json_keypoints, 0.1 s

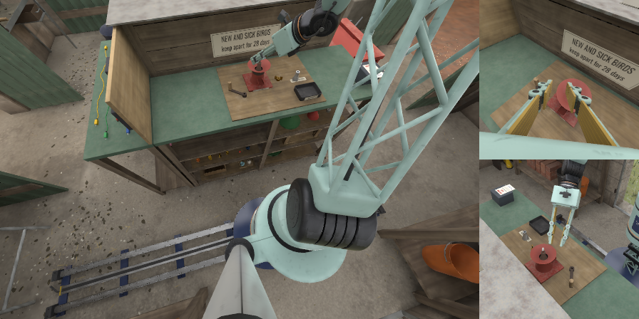R 766 -95 202, 60 39 -70, 54 -84 -1, 39. Camera 37 194 703, 40 -11 -91, -26 -97 0
{"arm": {"points": [694.5, -140.9, 286.7, 750.0, -69.5, 202.4, 781.9, -119.5, 201.9]}}

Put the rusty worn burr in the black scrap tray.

{"arm": {"points": [720.3, -167.6, 286.2, 780.4, -100.9, 201.2, 808.8, -153.0, 201.1]}}
